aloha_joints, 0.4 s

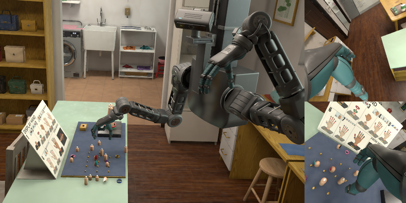R joints -11 19 7 125 2 -82 30, 447 -374 130, 1 -1 -100, 89 -46 2, 69, tips 15 5 124, 24 88 125, 6 89 125, -10 40 66. L joints 127 80 -63 109 100 -115 32, 338 408 672, 0 0 -100, -100 0 0, 96, tips 15 12 123, 21 -106 124, 4 -106 125, -13 -107 122. Torso joints 418. Base. Camera 980 1189 980, -44 -83 -35, -89 45 7
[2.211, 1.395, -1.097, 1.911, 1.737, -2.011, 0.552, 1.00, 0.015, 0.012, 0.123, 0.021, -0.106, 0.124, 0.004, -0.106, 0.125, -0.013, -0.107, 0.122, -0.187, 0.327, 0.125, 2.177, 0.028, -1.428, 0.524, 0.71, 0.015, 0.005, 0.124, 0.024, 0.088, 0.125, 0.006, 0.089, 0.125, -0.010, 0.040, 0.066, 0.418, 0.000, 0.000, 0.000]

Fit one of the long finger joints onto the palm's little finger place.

[2.211, 1.395, -1.097, 1.910, 1.737, -2.011, 0.551, 1.00, 0.015, 0.012, 0.123, 0.021, -0.106, 0.124, 0.004, -0.106, 0.125, -0.013, -0.107, 0.122, -0.237, 0.339, 0.123, 2.108, 0.078, -1.283, 0.473, 0.35, 0.015, 0.023, 0.124, 0.024, 0.071, 0.125, 0.006, 0.073, 0.125, -0.010, 0.040, 0.066, 0.418, 0.000, 0.000, 0.000]
